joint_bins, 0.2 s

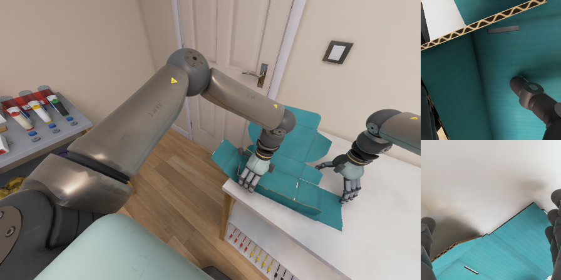R joints 99 21 -119 61 -71 20 -97, 662 -221 830, -1 1 -100, -67 -74 -1, 126, tips 0 -73 145, 23 72 147, 0 72 147, -23 72 147. L joints 107 8 -125 88 -63 28 -27, 510 64 824, -18 5 -98, 95 -23 -19, 45, tips 0 30 142, 23 -36 147, 0 -32 146, -23 -33 146. Torso joints 660. Base. Head 29 43. Camera 126 40 1391, 63 36 -69, 49 -87 0

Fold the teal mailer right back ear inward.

130 140 134 153 127 118 139 254 128 128 128 128 128 128 128 128 128 128 128 128 127 127 128 127 128 128 128 100 128 128 128 128 128 128 128 128 128 128 128 128 128 128 128 128 128 128
